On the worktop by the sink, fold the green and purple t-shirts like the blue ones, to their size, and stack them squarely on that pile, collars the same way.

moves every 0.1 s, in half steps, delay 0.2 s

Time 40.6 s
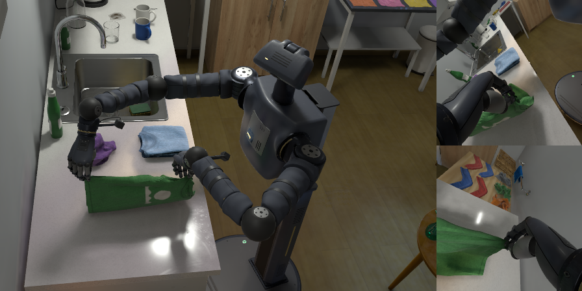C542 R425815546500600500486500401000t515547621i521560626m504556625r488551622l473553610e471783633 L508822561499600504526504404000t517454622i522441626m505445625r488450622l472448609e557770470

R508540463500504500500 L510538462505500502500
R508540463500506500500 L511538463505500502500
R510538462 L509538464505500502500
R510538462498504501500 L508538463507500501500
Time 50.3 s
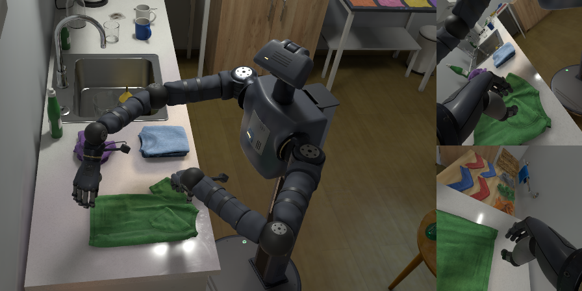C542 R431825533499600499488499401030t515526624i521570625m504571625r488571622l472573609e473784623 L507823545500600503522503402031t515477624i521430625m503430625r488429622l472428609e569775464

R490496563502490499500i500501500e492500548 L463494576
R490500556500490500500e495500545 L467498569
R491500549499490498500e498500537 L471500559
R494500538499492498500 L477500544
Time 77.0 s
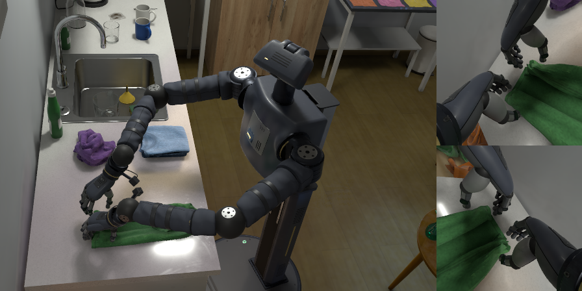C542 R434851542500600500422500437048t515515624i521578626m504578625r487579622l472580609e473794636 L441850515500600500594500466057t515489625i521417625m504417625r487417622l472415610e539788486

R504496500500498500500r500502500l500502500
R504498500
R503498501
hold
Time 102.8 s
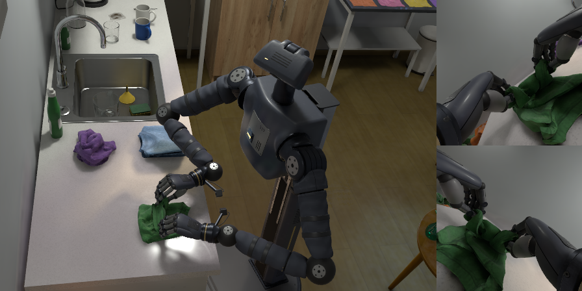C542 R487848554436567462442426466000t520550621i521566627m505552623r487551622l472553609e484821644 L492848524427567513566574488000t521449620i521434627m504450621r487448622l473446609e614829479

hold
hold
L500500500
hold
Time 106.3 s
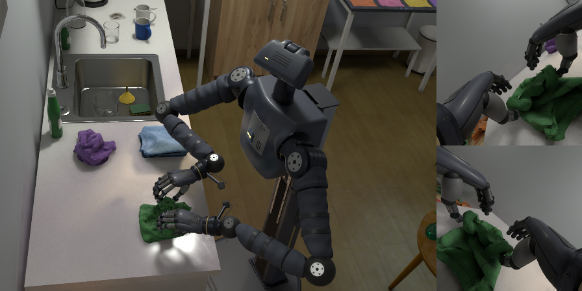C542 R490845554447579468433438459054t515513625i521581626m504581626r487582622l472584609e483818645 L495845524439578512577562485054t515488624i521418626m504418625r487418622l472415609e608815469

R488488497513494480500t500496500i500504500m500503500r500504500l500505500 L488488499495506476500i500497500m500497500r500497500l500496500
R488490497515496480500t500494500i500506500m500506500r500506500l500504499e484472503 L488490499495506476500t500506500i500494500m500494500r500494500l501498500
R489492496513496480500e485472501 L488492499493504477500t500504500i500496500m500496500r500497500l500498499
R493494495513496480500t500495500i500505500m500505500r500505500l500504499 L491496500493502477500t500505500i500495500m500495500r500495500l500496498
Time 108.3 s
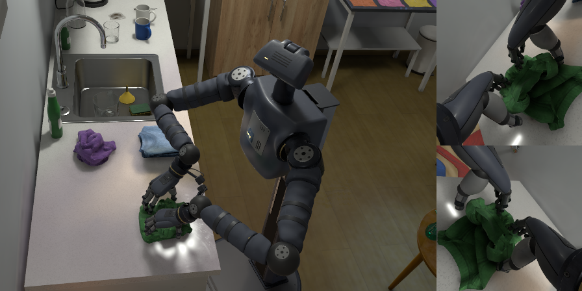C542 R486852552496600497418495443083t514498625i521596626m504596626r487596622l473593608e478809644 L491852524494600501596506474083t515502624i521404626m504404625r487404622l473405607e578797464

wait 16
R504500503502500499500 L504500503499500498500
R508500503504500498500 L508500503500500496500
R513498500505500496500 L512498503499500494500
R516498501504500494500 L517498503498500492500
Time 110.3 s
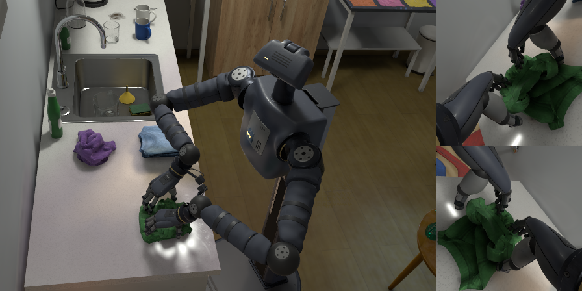C542 R487852553497600497418496443083t514498625i521596626m504596626r487596622l473593608e478810644 L492852524495600501596505474083t515502624i521404626m504404625r487404622l473405607e578797464

R520498504505500493500 L521498503497500490500
R524498504505498493500 L522498505497498490500
R524498504504498494500 L523498506498498492500
R522498505505500496500 L525498506499500494500
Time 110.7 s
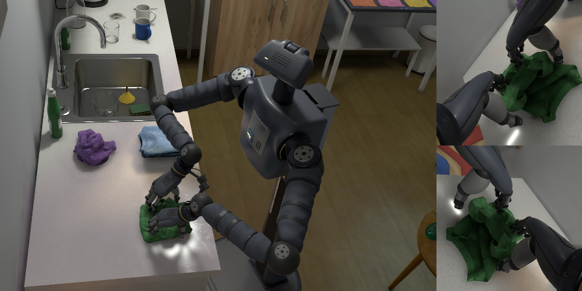C542 R490852553500600501418501443083t514498625i521596626m504596626r487596622l473593608e478810642 L495852525501600500597499474083t515502624i521404626m504404625r487404622l473405607e577796464

R522494505505500496500 L524494504497500495500
R524488504503500496500 L521490503497500495500
R521484503501500497500 L521484506
R520482504503500496500 L521482506500500496500
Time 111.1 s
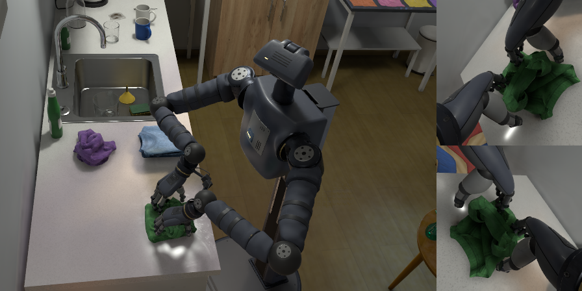C542 R495851554504600504419506442083t514498625i521596626m504596626r487596622l473593608e478810640 L501851526506600498597494475083t515502624i521404626m504404625r487404622l473405607e578795463

R520484504 L521484506
R522488505 L520486504499500498500
R524492504502500499500e498496487 L521490503499502498500
R524492504 L524492504
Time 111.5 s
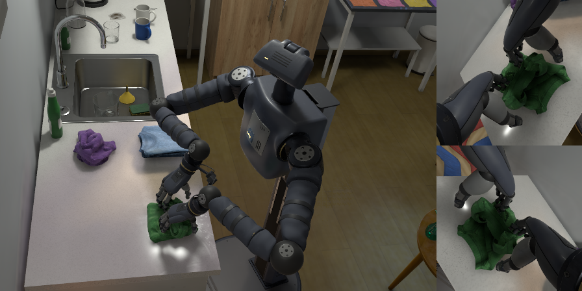C542 R500848555506600505419508442083t514498625i521596626m504596626r487596622l473593608e478810637 L505848527508600498596491475083t515502624i521404626m504404625r487404622l473405607e580794463

R525494506501498497500 L525494506499502498500
R527496505501496497500 L527496505499504498500
R527496505 L525498506499504498500
R527498505502496499500 L526498507501504497500
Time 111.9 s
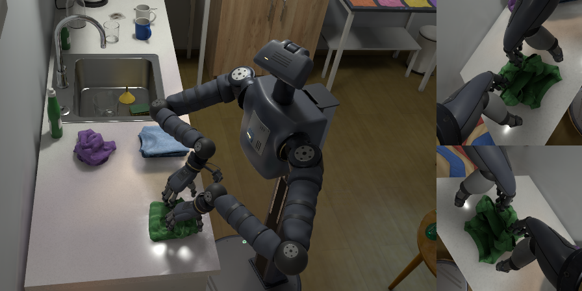C542 R505846556507600506419509442083t514498625i521596626m504596626r487596622l473593608e478810635 L510846528509600497596490474083t515502624i521404626m504404625r487404622l473405607e582793462

R524502504502494499500 L525500506501504497500
R524504504 L524504504499504498500
R524506504501496497500 L524508504499504498500
R522510505501496497500 L523508506499504498500
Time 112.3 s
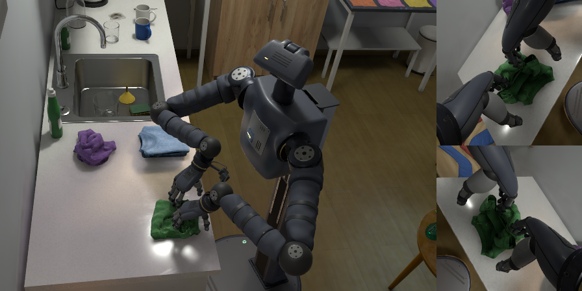C542 R510846557508599507421510440083t514498625i521596626m504596626r487596622l473593608e479811633 L515846529511599497595489472083t515502624i521404626m504404625r487404622l473405607e586792461

R520512504502496499500 L520510504500504500500
R518510505500496500500 L517512503500504500500
R514508502 L514510502e504494500
R510508502500498500500 L510506502499502498500e500496500
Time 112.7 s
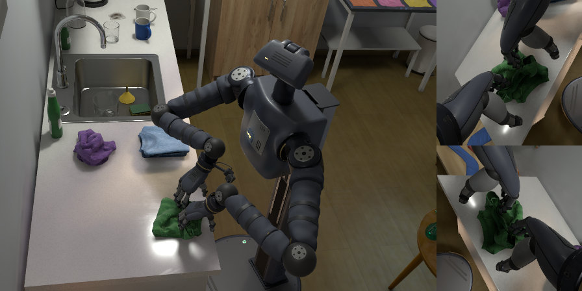C542 R515848558509599508423512437083t514498625i521596626m504596626r487596622l473593608e480813632 L520847530511599496594488468083t515502624i521404626m504404625r487404622l473405607e589792461

Le502500499
hold
hold
Ri499499500
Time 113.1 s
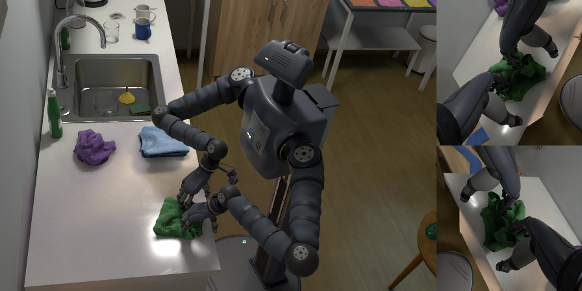C542 R518849558508599508424512436083t514498625i521596626m504596626r487596622l473593608e481814631 L523849530512599496594487467083t515502624i521404626m504404625r487404622l473405607e590792460

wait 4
Ri500500499
Rt501502500i500499500r500495500l499500500 Lt501497500m500501500r500505500l499502501
R498500501t501509501i500496501m500498500 Lt501492501i499503500m500502500
Rt500503501i500496501m500499500r500495500l499500500 L498500501t500498500i499500500m500501500
R497500499t500513501i500491501m500496500r500497500l499500500 L496502500501500502500t500490500i500506500m500504500r500503500l500501501
R496502500t500499499i500498499m500496500r500499500l500502499 L495502498t500500499i500502499r501500500l501500500
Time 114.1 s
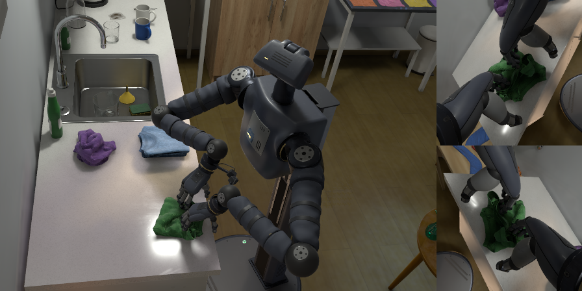C542 R517849558508599508424512436080t515501625i521595626m504596626r487593622l473591608e481814631 L523849530512599496594487467079t515499625i521405626m504405625r487408622l472407608e590792460

R493502499r500501500 L495502498501500502500i500503500
R493502499498500501500t500497499i500499500m500496500r500498500l500501500 L495500498t500499500r500504500l500503501
Rt500508500i500495501r500495500l499498500 L495500498501500502500t500489500i500505500m500503500l500504501
R496502500498500501500t500502500i500497500m500497500r500498500l499499500 L495500498t500496500i500503500r500502500l500502501
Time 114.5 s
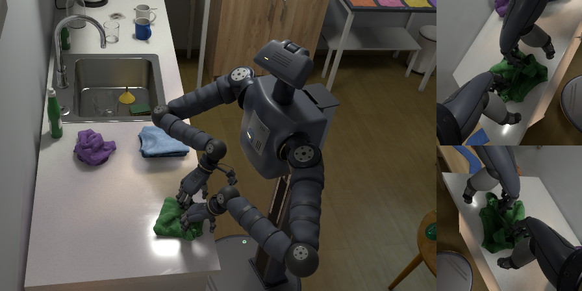C542 R517849558508599508424512436069t515507625i521590626m504592626r487590622l473589609e481814632 L522849530511599496594488467071t515494624i521408625m504408625r488409622l472408608e590792460

R493502499t500507500i500497500m500497500r500496500l500498500 L495502498501500502500i500504500m500505500r500502500l500501500
R493502499t501519498i500490499m500493499r500496500l500497500 L496502500t500501500i500505500m500505500r500504500l500504500
R496500500498500501500t500502500i500496500m500495500l500498500 L495502498501502502500m500505500
R496500500t500509499i500494500m500494500r500493500l500494500e495492503 L493502499t500496500i500504500m500505500r500505500l500505500
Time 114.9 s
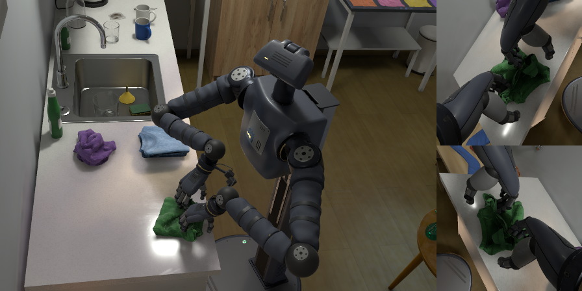C542 R515850558508599507424510436064t515509625i521586626m504588626r487587622l472587609e480814633 L520850529510599497594490467063t515490624i521412625m504412625r488413622l473411609e590793460

R494502501499500503500t499494500i501500500m500497500r500497500l500498500 L495502498501500502500t500496500m500501500r500505500l500504500
R493502499t500499500i500497500m500495500r500496500l500496500 L495500498t501484498i500508499m500504499r500505500l500504500
R495500498498500501500t500503500i500497500m500498500r500494500l500495500 L495500498499500503500t500498500i500503500m500503500
R493500499t500502500m500497500r500497500l500498500 L493500499500500504500t500497500i500505500m500505500r500504500l500504500
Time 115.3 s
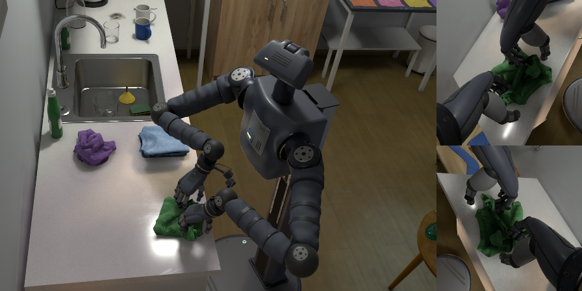C542 R514850558507600506424509436047t515519624i521580626m504582625r487581622l472582609e480813634 L519850529509600497594491466056t515488624i521417625m504417625r488418622l473417609e590793460

R494502501t500508499i500495499m500497499r500495500l500495500 L494502501i500504501m500504501
R494502501499500503500t501519496i500489498m500493499r500495500l500495500 L495502498t500497500i500505500m500505500r500505500l500505500
R495502498t500501500i500496500m500495500r500497500l500497500 L495500498501500502500t500497500i500505500m500505500
R495500498498500501500t500498501i500497501m500496501r500496500l500496500 L495500498t500497500i500506500m500505500r500505500l500505500
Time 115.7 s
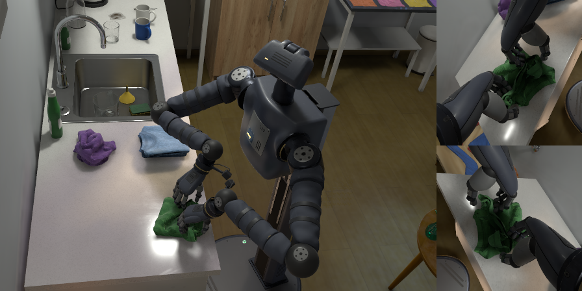C542 R512850557506600505424508435043t515520624i521577626m504578625r487576622l472578609e479812635 L518850529506600497594493466045t515482624i521423625m504422625r488423622l473421609e590793461

R495500498m500496501 L495502498501500502500t500497500m500505500r500504500
R494502501498500501500t500501501i500496500m500495500r500495500l500495500 L493502499501500502500t500497500i500505500m500505500r500505500l500505500
R494502501m500495500 L493500499501500502500t500497500m500505500r500504500l500504500
R494502501499500503500t501517496i500490498m500495499r500494500l500494500 L496500500501500502500t500497500i500505500m500505500r500505500l500505500
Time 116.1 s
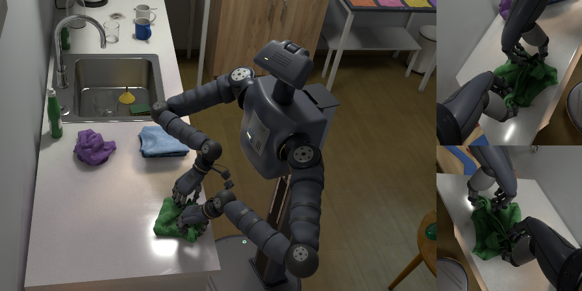C542 R511850557505600504424507435031t515525624i521570626m504572625r487570622l472572609e479812636 L516850528505600498594494466034t515478624i521430626m504429625r488429622l472427609e590793461

R493502499t503533487i499482494m500491497r500494500l500494500 L496502500501500502500t500497500m500505500r500504500l500504500
R495502498t505541479i499477491m500488495r500495500l500495500 L495502498t499491500i500506500m500505500r500505500l500505500
R495500498498500501500t504528484i499483493m501490496r500496500l500496500 L495502498501500502500t499496500m500505500r500504500l500504500
R493500499i500481493m501493498r500497500l500497500 L493500499t500494500i500506500m500505500r500506500l500505500
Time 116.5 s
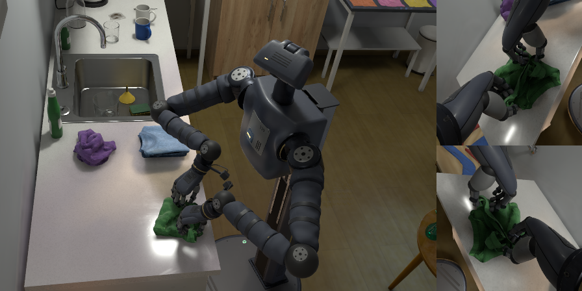C542 R510851557504600503424505435005t516541620i520558623m504564624r487564622l472566610e479812637 L515851528504600499594496466024t516475624i521435626m504435625r488435622l472433609e590794461

R494502501499500503500t505526485i501480492m500493498r500496500l501497500 L493500499501500502500m500504500l500504500
R496502500t505527484i500478491m500492498r500496500l501497500 L493500499t500496500i500505500m500505500r500505500l500505500
R496500500498500501500t503527484r500496500l500496500 L495502498501500502500t500496500
R496500500t504525484m501492497r500496499l500496500 Lt500496500i500507499m500505500r500506500l500505500
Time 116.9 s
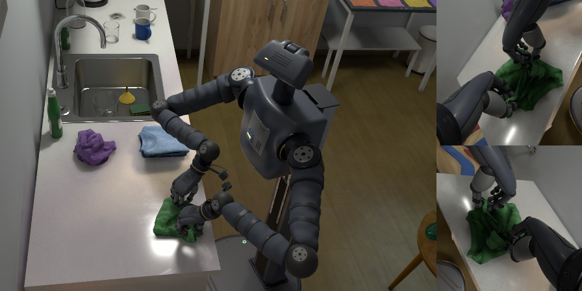C542 R508851557503600503424504435000t517546619i523559624m504558623r487559622l472561610e479812637 L514851528503600499594497466011t515468624i521441626m504441625r488441622l472439609e589794461

R497500499498500501500t504523486i490483493m501491497l500497500 Lt500496500i500507499m500505500r500506500l500505500
Ri490483493m501490496r500498500l500498500 L498500501t500496500i500506499m500505500r500506500l500506500
R500502500t505523486i491480492m500489496r500498500l500498500 Lt500495500i500505499m500506500r500506499l501506500
Rt507523485i495476489r500498500l500498500 Lt500494500i500505499m500506500l501505500
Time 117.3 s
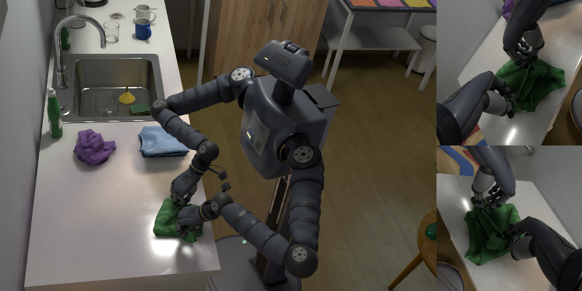C542 R507851556502600501424502435000t516552617i528555624m504558624r487554621l472557610e479812638 L513851528502600500594498466001t515464624i521448626m504447626r487447622l472444609e590794461

Rm501486494r500498500l500498500 Lt500493499r500502500
Rt507524485r500498500l500498500 Lt501484495i499509497m500505497
Lt503466485i498518492m501510494
Ri496475488 Lt506453472i497526486m502514491
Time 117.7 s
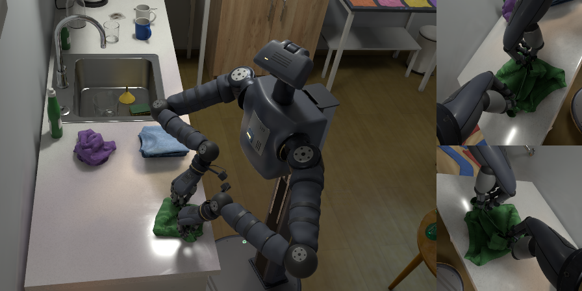C542 R507851556502600501424502435000t513552618i524556625m503559625r487552622l472554610e479812638 L512851528502600500594498466000t515463626i521449626m504451627r487453622l473451609e589794461

Rt508524484m501485493 Lt506453471i497527485
Li497528485
Rt508525484r500499500l500499500
Ri497474487
hold
Ri497473487
hold
R500496500 L499496498499500503500
R500488500m502484493 L499488498
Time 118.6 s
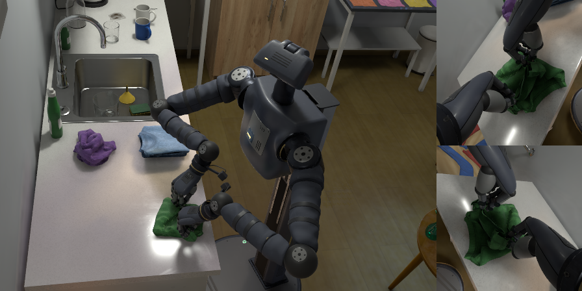C542 R507851556502600501424502435000t512553618i523557626m502559626r487550621l472552610e479812638 L513851528502600500594498466000t516459625i522448626m504454625r487453622l473451609e589794461

R498478501499500503500 L497480499
R498468501t509526483l500499500 L495470498501498502500
R496460500499500503500r500499500 L490462498
R493454499 L485454496501500502500e491474495
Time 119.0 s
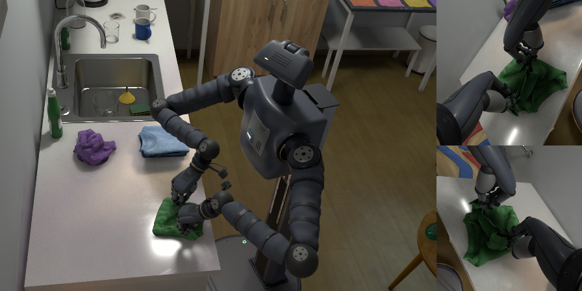C542 R507848556501600501424501435000t512553618i522557626m502559626r487550621l472552610e479811638 L512848527501600499594499466000t516459625i522448626m504454625r487453622l473451609e590793461

R488450497498500501500 L480450496
R483448497e487466495 L477450494
R479450497 L472452493
R473452495 L468452493
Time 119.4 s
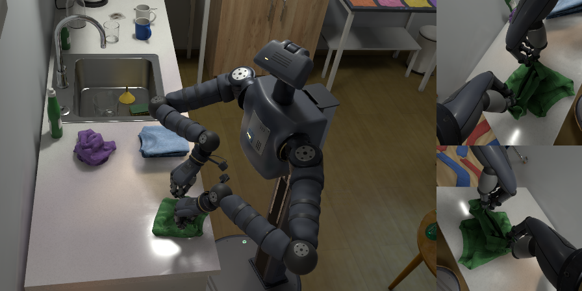C542 R505838556500600500424500435000t512553618i522557626m502559626r487549621l472551610e477807636 L509838527500600500594500466000t516459625i522448626m504454625r487453622l473451609e588789460

R471458494 L465456492
R469462495 L463462493
R466468494 L461466492
R462472494 L458472492
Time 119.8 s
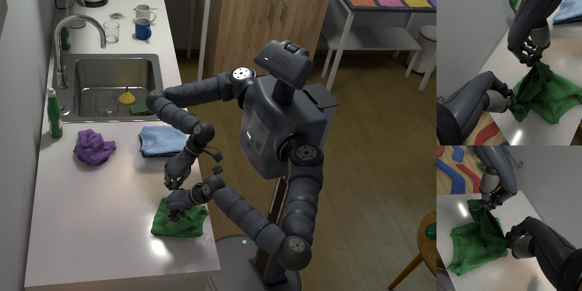C542 R499828555500600500424500435000t512553618i522557626m502559626r487549621l472551610e474800636 L501828525500600500594500466000t516459625i522448626m504454625r487453622l473451609e583785460

R457478494 L454478491
R452480492 L451480491
R448482490 L448482490
R445484491 L446484491
